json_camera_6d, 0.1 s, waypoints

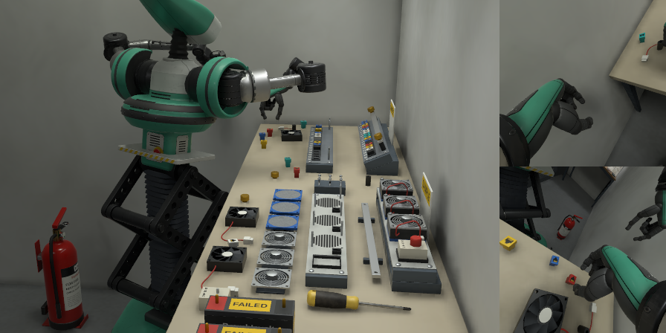R 85 -198 2435, 0 95 32, -99 -5 15, 20, tips 15 22 124, 15 71 125, 6 43 74, -10 40 66, -22 39 59. L -120 -310 2555, 1 95 32, -61 26 -75, 20, tips 16 -23 125, 15 -71 126, 7 -43 74, -10 -40 66, -21 -39 60. Base. Camera 1509, -1 -95 -31
{"right": {"position": [0.085, -0.198, 2.435], "rotation": [-0.164, 0.313, -0.936, -0.986, -0.054, 0.155], "gripper": 0.020, "thumb": [0.015, 0.022, 0.124], "index": [0.015, 0.071, 0.125], "middle": [0.006, 0.043, 0.074], "ring": [-0.010, 0.040, 0.066], "little": [-0.022, 0.039, 0.059]}, "left": {"position": [-0.120, -0.310, 2.555], "rotation": [0.794, 0.184, -0.580, -0.608, 0.258, -0.751], "gripper": 0.020, "thumb": [0.016, -0.023, 0.125], "index": [0.015, -0.071, 0.126], "middle": [0.007, -0.043, 0.074], "ring": [-0.010, -0.040, 0.066], "little": [-0.021, -0.039, 0.060]}, "base": [0.000, 0.000, 0.000]}

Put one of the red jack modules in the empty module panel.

{"right": {"position": [0.081, -0.198, 2.437], "rotation": [-0.094, 0.316, -0.944, -0.996, -0.025, 0.091], "gripper": 0.020, "thumb": [0.014, 0.023, 0.124], "index": [0.015, 0.071, 0.126], "middle": [0.006, 0.044, 0.074], "ring": [-0.010, 0.040, 0.066], "little": [-0.021, 0.039, 0.060]}, "left": {"position": [-0.120, -0.309, 2.555], "rotation": [0.794, 0.183, -0.580, -0.608, 0.255, -0.752], "gripper": 0.019, "thumb": [0.016, -0.021, 0.125], "index": [0.015, -0.072, 0.126], "middle": [0.007, -0.043, 0.074], "ring": [-0.010, -0.040, 0.066], "little": [-0.021, -0.039, 0.060]}, "base": [0.000, 0.000, 0.000]}
